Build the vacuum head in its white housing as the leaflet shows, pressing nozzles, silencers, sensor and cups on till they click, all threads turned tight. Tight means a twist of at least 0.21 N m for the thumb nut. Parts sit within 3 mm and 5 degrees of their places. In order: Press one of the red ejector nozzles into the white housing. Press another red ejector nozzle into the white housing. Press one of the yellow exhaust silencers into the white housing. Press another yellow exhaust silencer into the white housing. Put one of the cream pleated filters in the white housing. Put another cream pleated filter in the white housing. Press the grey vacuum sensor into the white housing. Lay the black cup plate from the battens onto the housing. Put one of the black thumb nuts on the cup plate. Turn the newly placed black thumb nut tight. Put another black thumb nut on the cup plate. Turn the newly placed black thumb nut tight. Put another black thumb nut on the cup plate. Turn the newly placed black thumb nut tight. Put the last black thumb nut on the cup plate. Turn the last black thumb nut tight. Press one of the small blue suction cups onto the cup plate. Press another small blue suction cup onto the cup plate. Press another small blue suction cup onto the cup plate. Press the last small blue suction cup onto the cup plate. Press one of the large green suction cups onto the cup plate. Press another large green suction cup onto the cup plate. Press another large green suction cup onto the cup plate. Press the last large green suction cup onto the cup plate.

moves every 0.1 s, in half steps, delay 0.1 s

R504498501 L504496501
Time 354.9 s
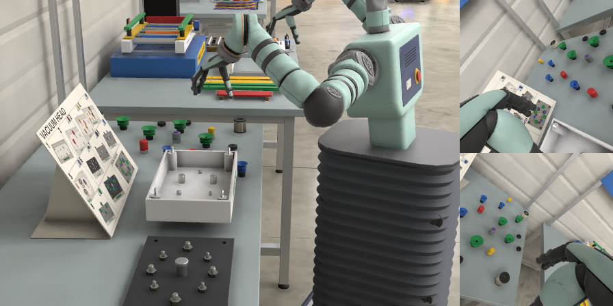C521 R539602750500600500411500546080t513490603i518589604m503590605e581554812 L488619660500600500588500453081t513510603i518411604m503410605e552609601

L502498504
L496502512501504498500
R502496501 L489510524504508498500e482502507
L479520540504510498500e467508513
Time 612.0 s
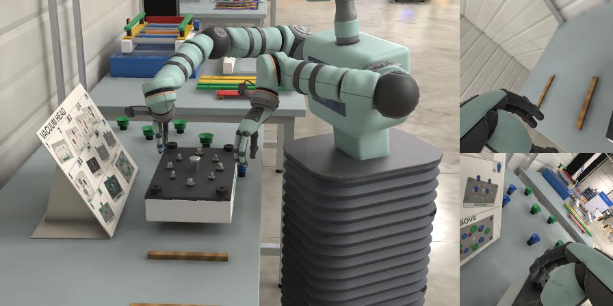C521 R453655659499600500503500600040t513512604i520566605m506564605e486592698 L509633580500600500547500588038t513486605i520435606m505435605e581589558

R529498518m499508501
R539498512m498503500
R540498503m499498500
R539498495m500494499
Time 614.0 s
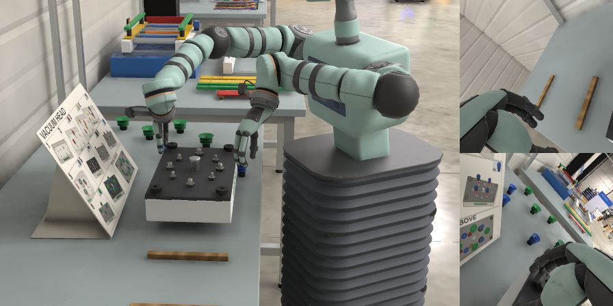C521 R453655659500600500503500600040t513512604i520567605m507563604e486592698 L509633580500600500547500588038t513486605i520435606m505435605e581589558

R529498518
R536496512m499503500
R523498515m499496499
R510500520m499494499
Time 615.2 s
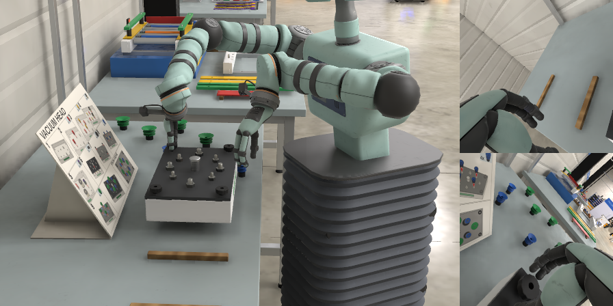C521 R459656664500600500480500598042t513512604i520567605m506566606e482586709 L509632580500600500547500588038t513486605i520435606m505435605e582589558

R514496488
R522496494
R532498502
R530498500i499497500
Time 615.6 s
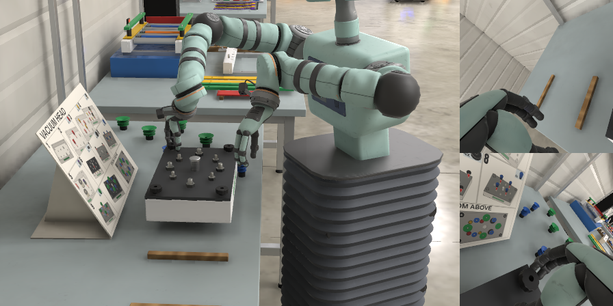C521 R462656662499600500463500593044t513512604i521570605m506567606e483585708 L509632580500600500547500588038t513486605i520435606m505435605e582589558

R525496494i498495500
R521496486i498493500
R515498481
R506498479i500492499
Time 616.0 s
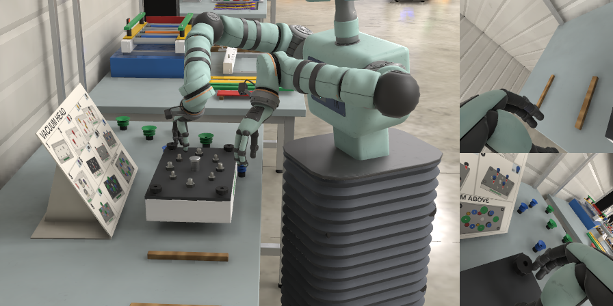C521 R467656660499600500463500593043t513512604i519570605m506566606e484585706 L509632580500600500547500588038t513486605i520435606m505435605e582589558

R497498480
R485498481i501494499
R476498482i501498500
R467498487i502501501
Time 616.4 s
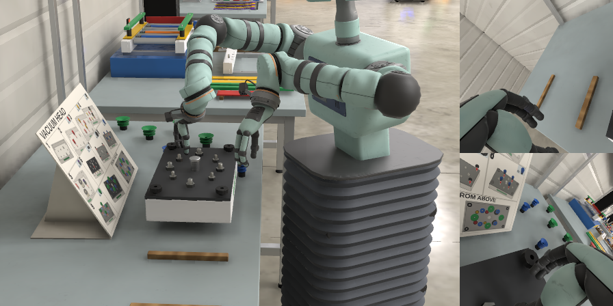C521 R466656655500600500464500593039t513512604i519561604m506566606e486587701 L509632580500600500547500588038t513486605i520435606m505435605e582589558

R465498493i501503501
R466500502i500504500m501504500
R473502509m501507501
R479502517i500503500m501509501
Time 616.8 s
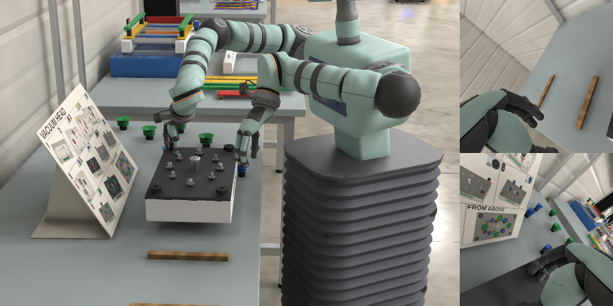C521 R459655653500600501464499593037t513512604i520565605m505560604e487588699 L509632580500600500547500588038t513486605i520435606m505435605e581589558

R487502523m501511502
R496502528m501512502
R504500531m500514503e485504526
R514500531m500515503
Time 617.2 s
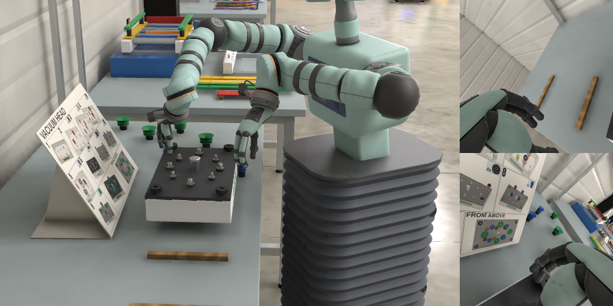C521 R456656657499600500463499593039t513512604i520567605m507561603e485587703 L509633579500600500547500588038t513486605i520435606m505435605e581589558

R525500530m498512502
R533496523m498505501
R536496515m499496500
R535500507m499492499
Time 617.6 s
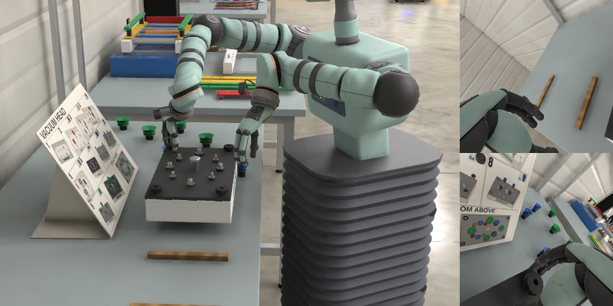C521 R461656662499600500463500593047t513512604i521569605m506575606e483586708 L509632580500600500547500588038t513486605i520435606m505435605e582589558

R530498500i499496500m500492499
R523498493
R518498486i499494500
R512498481i499493500
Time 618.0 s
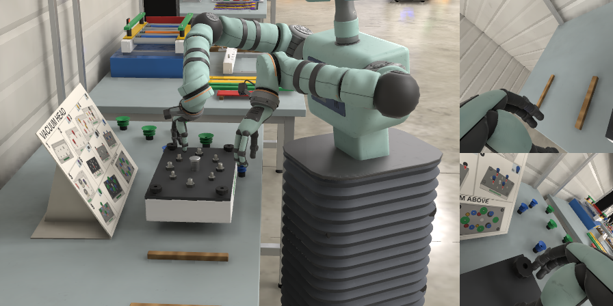C521 R466656661499600500464500593044t513512604i520571605m506567605e483586707 L509632580500600500547500588038t513486605i520435606m505435605e582589558

R504498478i499492500
R496498479i500492500
R490498480
R496498482
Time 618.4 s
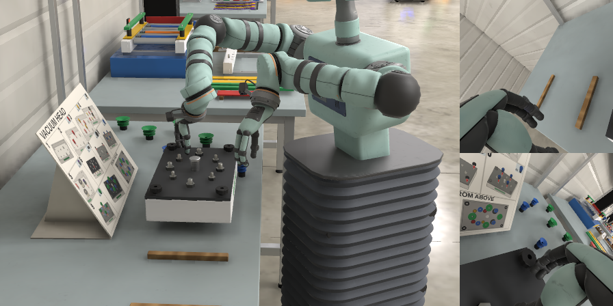C521 R467656657500600500464500593040t513512604i518563605m506567605e486587702 L509632580500600500547500588038t513486605i520435606m505435605e582589558

R509498489i501501500
R521496516i501504500
R521496541
R503496552i500503500
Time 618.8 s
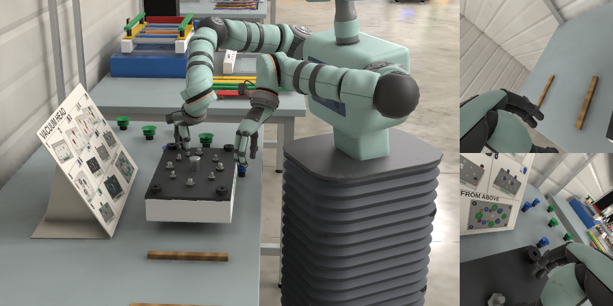C521 R469656657499600500464500593041t513512604i520564605m506567605e484586705 L509633580500600500547500588038t513486605i520435606m505435605e582589558

R481498548
R455500529i500501500
R444500510
R463500502
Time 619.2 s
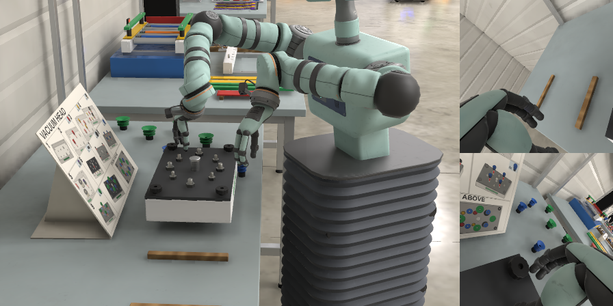C521 R463656664500600500464500593042t513512604i520566605m506567605e482585710 L509632580500600500547500588038t513486605i520435606m505435605e582589558

hold
R500496503
L502496504
R502496504500492500500
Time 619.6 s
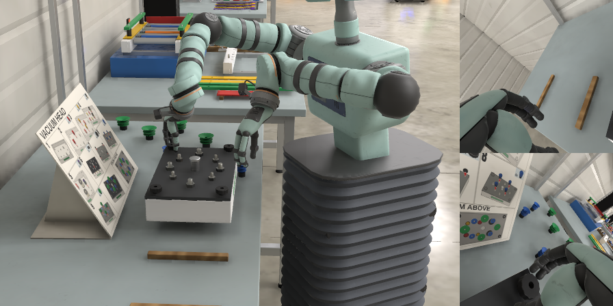C521 R459656664500600500464500593042t513512604i520566605m506567605e482585709 L509632580500600500547500588038t513486605i520435606m505435605e582589558

R500498503500454500500e492498524
R500498503500414500500
R502498504500396500500
R502496504498392499500
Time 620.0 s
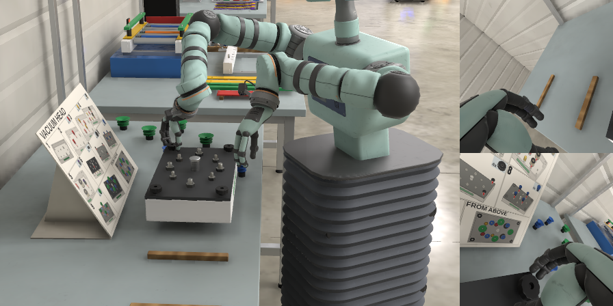C521 R459657664500600500427499568042t513512604i520566605m506567605e480582718 L509633580500600500547500588038t513486605i520435606m505435605e582589558

R502496504498394499500
R503496502500402500500
R510496503500440500500
R517496508498480499500
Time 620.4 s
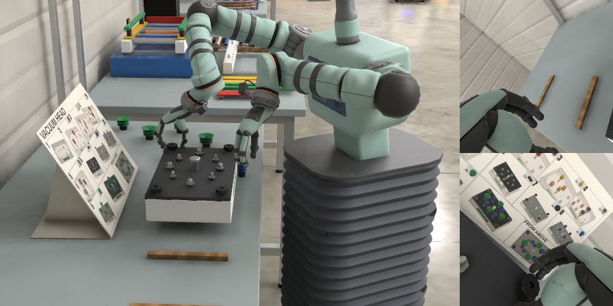C521 R460656664500600501400500500042t513512604i520566605m506567605e478580732 L509632580500600500547500588038t513486605i520435606m505435605e582589558

R515496519
R512496530
R514496531
R517496523i499494500
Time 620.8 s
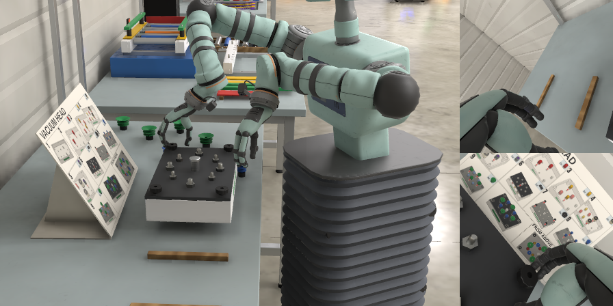C521 R462656668500600500400500496044t513512604i521572605m506567605e478579737 L509633579500600500547500588038t513486605i520435606m505435605e582589558

R523498513500500500500i499493500
R525498504i499492499
R524496495i499491499
R523496487i500492499
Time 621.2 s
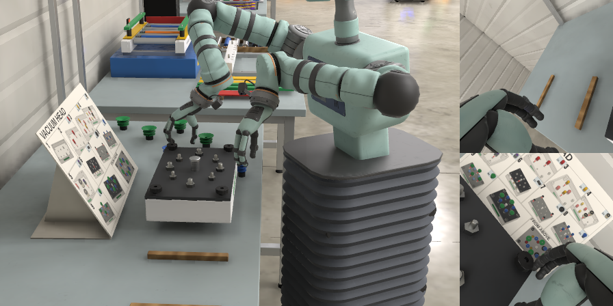C521 R467656671500600500400500496043t513512604i519568605m506567605e479578737 L509632580500600500547500588038t513486605i520435606m505435605e582589558

R518498476i501494500
R513498470i501498500
R515498481i501502501
R517498501i501504501
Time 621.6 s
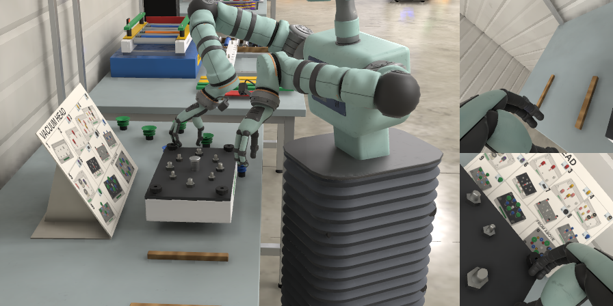C521 R470656666500600500400500496039t513512604i519561605m505566605e479578731 L509632580500600500547500588038t513486605i520435606m505435605e582589558

R500498530i500504500
R477496550i500503500e495508552
R458498538
R448498508
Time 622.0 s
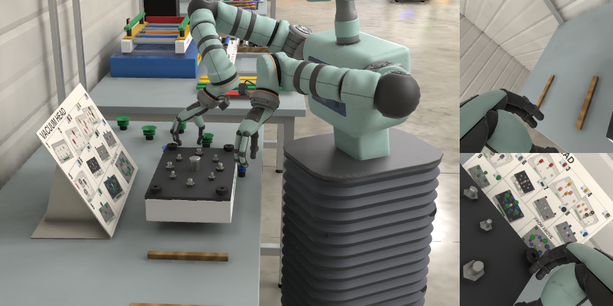C521 R468656672500600500400500496041t513512604i520566605m506566605e478578739 L509632580500600500547500588038t513486605i520435606m505435605e582589558

R456500471
R469500448
R485498461
hold
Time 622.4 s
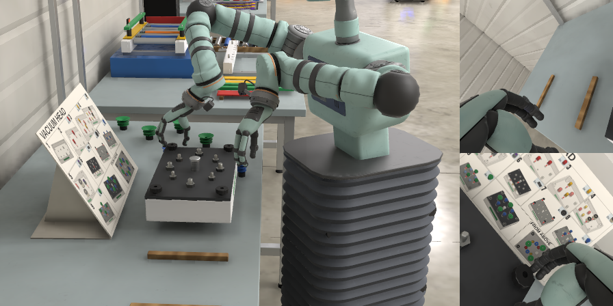C521 R459657665501600500400501496041t513512604i520566605m506566605e478581734 L509633580500600500547500588038t513486605i520435606m505435605e582589558

hold
hold
R500496503t500503500i500497500m500497500
R498498499t500505500i500498500m500498500
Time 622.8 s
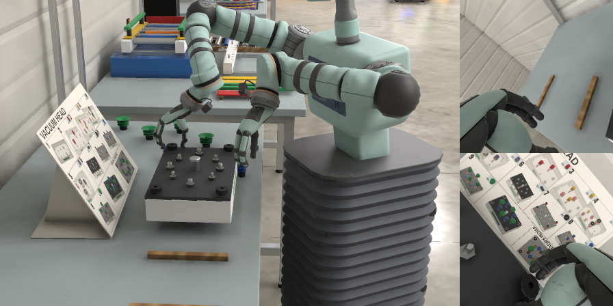C521 R459657665500600500400500496041t513512604i520566605m506566605e478581734 L509632580500600500547500588038t513486605i520435606m505435605e582589558

Rt501516497i499492499m500493498
Rt500504500i500496500m500496500
R502496504t500505500i500492500m500492500
Rt500502500i500499500m500499500
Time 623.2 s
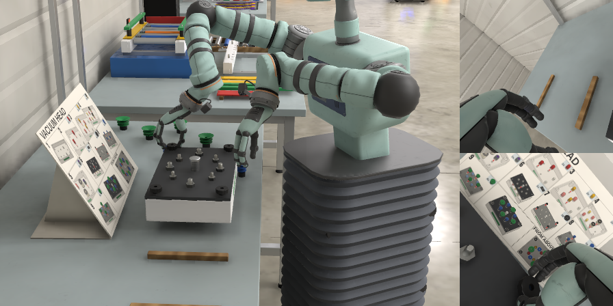C521 R459657664500600500400500496028t513520604i520560605m506561605e478581734 L509633580500600500547500588038t513486605i520435606m505435605e582589558

Rt501515496i499494498m499495498
Rt502527490i499489496m499490495
Rt503530488i499486496m499488495
R500496503500506500500t503530487i499484495m500487495
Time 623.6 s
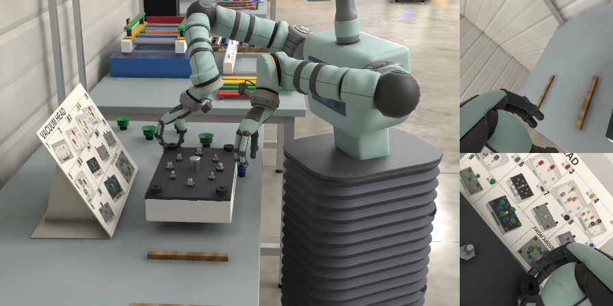C521 R459657664500600500400500496021t513523603i520557604m505557603e478581734 L509632580500600500547500588038t513486605i520435606m505435605e582589558

R499496502500536500500t503530487
R499498502500568500500t503530487i498483495
R500498500500582500500i497485495
R499498502499582502500t506531486
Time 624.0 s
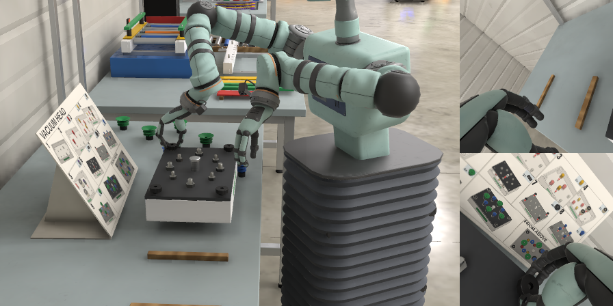C521 R459657664500600500405500530020t511523604i521556605m505556604e479581724 L509632580500600500547500588038t513486605i520435606m505435605e581589558

R500498503499570502500
R500496503500560500500
R500498503500554500500
R500498503502552501500
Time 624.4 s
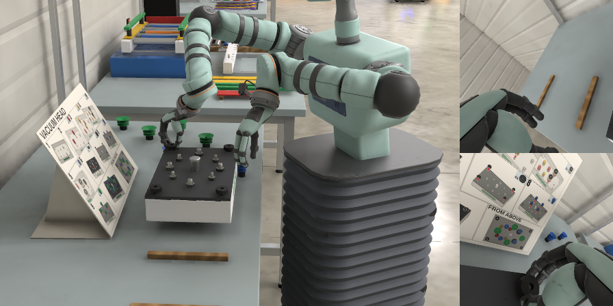C521 R459657664500600500432500573020t510523604i521556605m505556604e481583714 L509633580500600500547500588038t513486605i520435606m505435605e581589558

R500496503502552501500t509531486
R499496504500554500500
R499498504499554502500e502526481
R499498504499552502500
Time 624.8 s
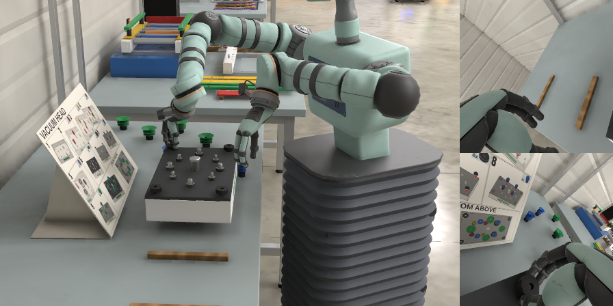C521 R459657664500600500466500594020t510523604i521556605m505556604e482587709 L509633580500600500547500588038t513486605i520435606m505435605e581589558

R499496504500552500500
R499496504500552500500
R501498506499552502500t511531486i497485495m499487495
R502498504499550502500
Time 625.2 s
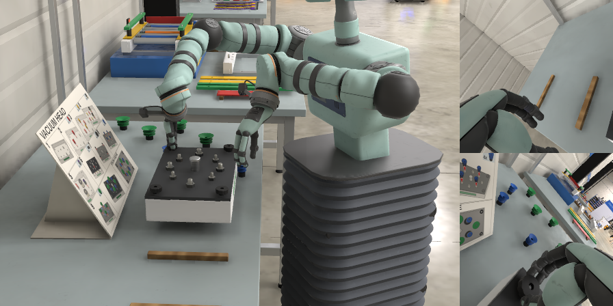C521 R459657664500600500504500600020t508524603i521556604m506557604e483591705 L509633580500600500547500588038t513486605i520435606m505435605e581589558

R502496504500532500500
hold
Rt514531485
hold
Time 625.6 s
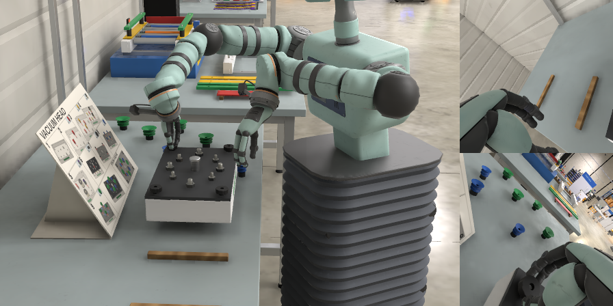C521 R459657664500600500522500597019t508524603i521555605m505557604e483592704 L509633580500600500547500588038t513486605i520435606m505435605e582589558

R504496505500504500500
R504496505500522500500t515531485
R504496505499542502500
R504496505499550502500
R502496504500552500500t517532485i497485495
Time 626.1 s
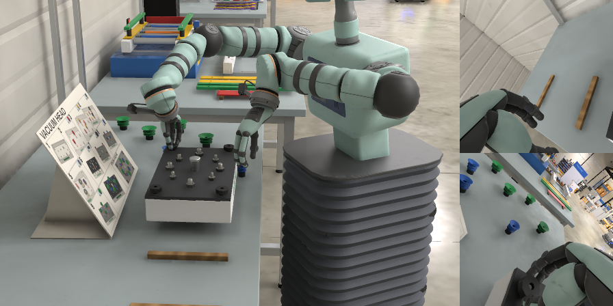C521 R459657664499600500541500591019t507524603i521555605m505557604e483594704 L509633580500600500547500588038t513486605i520435606m505435605e582589558

R504496505498552499500
R504496505500548500500
R502498504500532500500t519532484i496484494m499486494
hold
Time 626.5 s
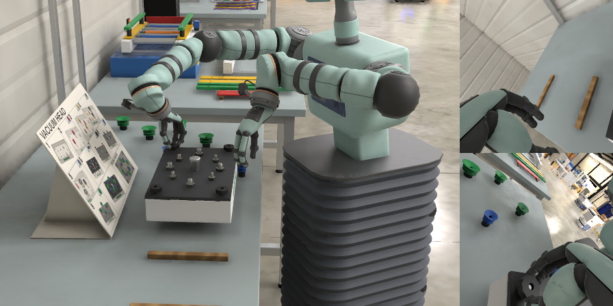C521 R459657664500600501569499572019t505525603i521555605m506557604e482598705 L509633580500600500547500588038t513486605i520435606m505435605e582589558

Rt522532484m499485494
hold
R503496502500500500500t515525490i497488496m499488495
R502496504500478500500t507509498i499496499m499496499
